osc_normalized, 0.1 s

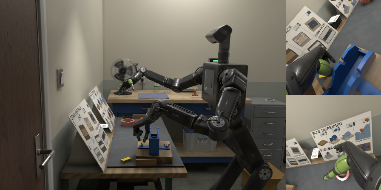R 585 -374 265, 13 79 -59, 92 -32 -22, 96, tips 15 -12 123, 21 106 124, 4 106 125, -13 107 122, -28 104 102. L 508 185 92, 1 -2 -100, -83 55 -2, 5, tips 15 -32 125, 16 -61 126, 6 -44 74, -10 -40 66, -21 -39 59. Base. Camera 613 1512 556, -8 -98 -17, -100 8 2

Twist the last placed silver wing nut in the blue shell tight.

[0.000, 0.000, 0.000, 0.000, 0.000, 0.000, -1.00, 0.000, 0.000, 0.000, 0.000, 0.000, 0.000, 0.000, 0.000, 0.000, 0.000, 0.000, 0.000, 0.000, 0.000, 0.000, 0.001, -0.005, -0.036, 0.000, 0.000, 0.000, 0.89, 0.000, 0.000, 0.000, 0.000, 0.000, 0.000, 0.000, 0.000, 0.000, 0.000, 0.000, 0.000, 0.000, 0.000, 0.000, 0.000, 0.000, 0.000]
